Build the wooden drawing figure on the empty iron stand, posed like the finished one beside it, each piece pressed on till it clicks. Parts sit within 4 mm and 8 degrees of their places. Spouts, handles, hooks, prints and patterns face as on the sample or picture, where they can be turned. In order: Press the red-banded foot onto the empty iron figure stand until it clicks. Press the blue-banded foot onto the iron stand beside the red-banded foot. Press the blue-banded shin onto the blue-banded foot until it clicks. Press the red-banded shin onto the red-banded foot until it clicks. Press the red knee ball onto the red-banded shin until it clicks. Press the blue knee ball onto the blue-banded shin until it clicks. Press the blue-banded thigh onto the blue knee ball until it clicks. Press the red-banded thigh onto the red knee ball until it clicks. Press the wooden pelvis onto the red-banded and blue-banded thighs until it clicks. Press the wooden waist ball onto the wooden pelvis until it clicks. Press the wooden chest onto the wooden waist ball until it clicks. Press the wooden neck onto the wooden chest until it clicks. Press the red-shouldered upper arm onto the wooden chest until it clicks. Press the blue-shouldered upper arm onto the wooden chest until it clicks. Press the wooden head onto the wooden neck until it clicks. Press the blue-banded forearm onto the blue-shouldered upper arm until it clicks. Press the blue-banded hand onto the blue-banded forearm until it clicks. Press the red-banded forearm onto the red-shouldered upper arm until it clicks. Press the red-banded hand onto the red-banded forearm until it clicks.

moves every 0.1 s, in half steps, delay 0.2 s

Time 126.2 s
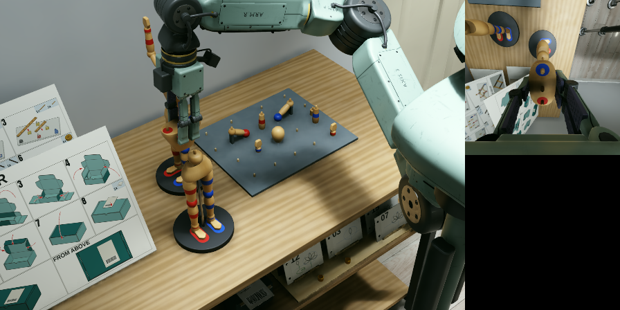C542 R466685481492599493561500421041e553650512

R502500500
R508506505500498500500
R517512511
R519516515500498502500
R519516515
R513516509
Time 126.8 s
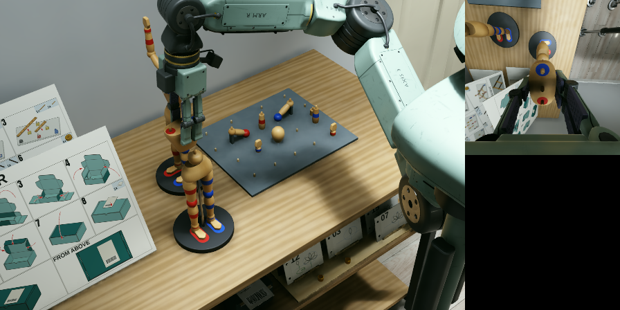C542 R468687483492599493562500421041e557651514

R506514504
R502512502
R500510500
R500508500
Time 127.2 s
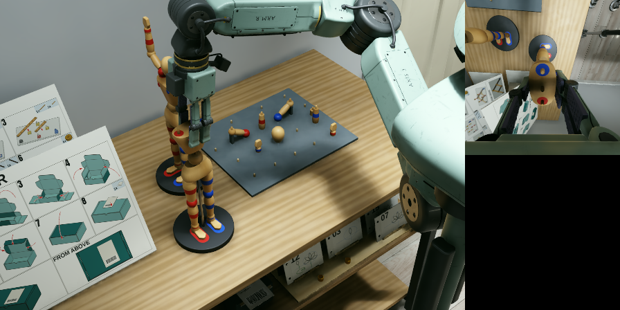C542 R471690484491599493562501422041e559653515

R500508500
R500506500
hold
hold
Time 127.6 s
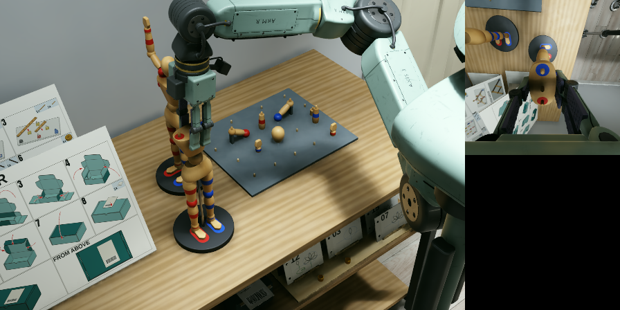C542 R471692484491599493562501422041e559653516

R500508500
R500516498
R500514500
R500516500
